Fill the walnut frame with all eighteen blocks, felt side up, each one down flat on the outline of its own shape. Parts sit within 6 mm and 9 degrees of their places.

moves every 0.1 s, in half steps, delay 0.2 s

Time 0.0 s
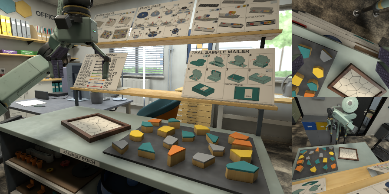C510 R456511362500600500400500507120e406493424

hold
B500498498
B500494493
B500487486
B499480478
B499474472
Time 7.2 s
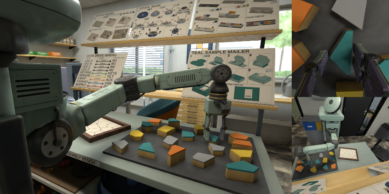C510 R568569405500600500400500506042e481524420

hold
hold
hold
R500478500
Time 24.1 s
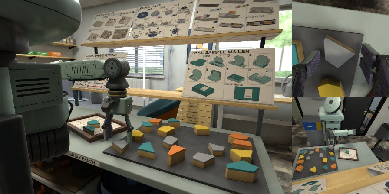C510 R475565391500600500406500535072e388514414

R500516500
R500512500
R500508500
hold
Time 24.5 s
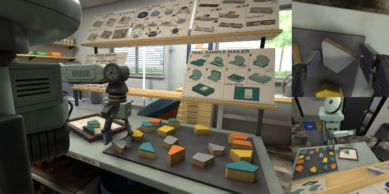C510 R475569391500600500406500535072e388516415

hold
R500500500502502499460
R500500500502502499460
R500500500500500500460
R500500500498500501460
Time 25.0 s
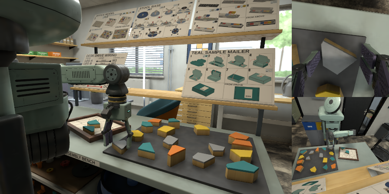C510 R475570391500600500406500535072e388516415

R500500500500500500460
R500500500500500500490
R500498500500500500490
R500486500500500500490
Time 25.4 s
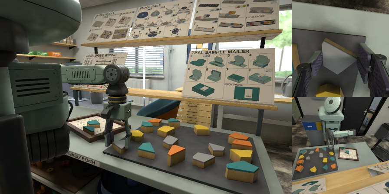C510 R475570391500600500406500535061e388516415

R495470504500498500500e495486489
R482452516e479488479
R465444531500498500500
R448450549500496500500
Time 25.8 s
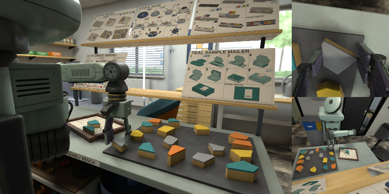C510 R475567391500600500406500535061e387515414

R434468559501494502500e435514449
R426484566501494502500e429502429
R421494570501496502500e431490416
R421498572501496502500e442496425
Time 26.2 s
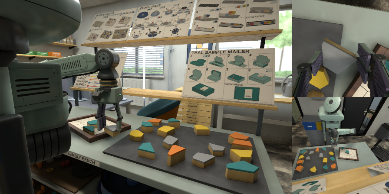C510 R464557401501600500405501532061e376517406

R421500572501496502500e454490428
R421502572501494502500e462500442
R422500569e473494450
R422502569502496499500e479490452
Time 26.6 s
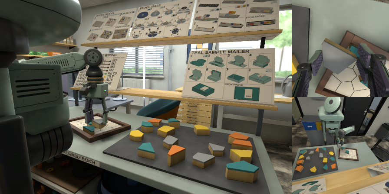C510 R448556416500600499404501529061e364516390

R428504565502494499500e484500467
R438508558e490512486
R451512546501498502500
R469516530
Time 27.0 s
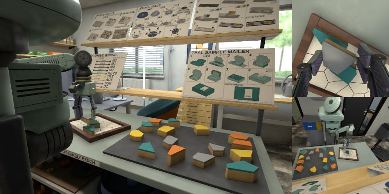C510 R431556430501600499403501526061e358516380

R484518515502498501500
R493514506
R498508501
hold
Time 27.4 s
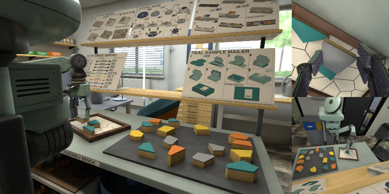C510 R423559437500600500403500524061e357520380

hold
hold
R502504501
R502512501
R500524500
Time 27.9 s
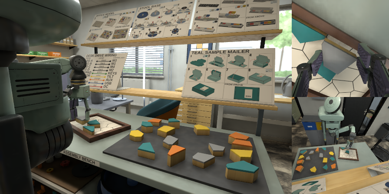C510 R423560437500600500403500524061e357520379

R500530500
R500530500
R500526500
R500518500
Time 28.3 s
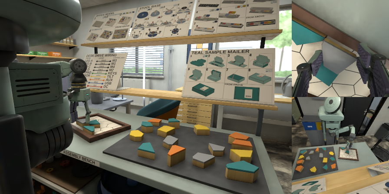C510 R423565437500600500403500524061e356522380

R500512500
hold
hold
R500502500500500500510
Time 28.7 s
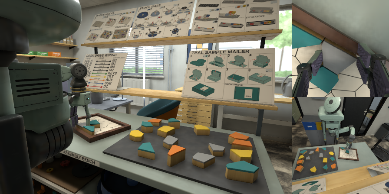C510 R423569438500600500403500524061e356525380

R500502500500500500505
hold
hold
R500492500
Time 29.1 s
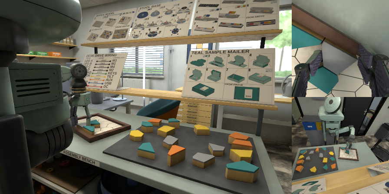C510 R423569438500600500403500524066e356525380

R500476500
R508462493500498500500
R524456482498494501500
R545462470500484500505
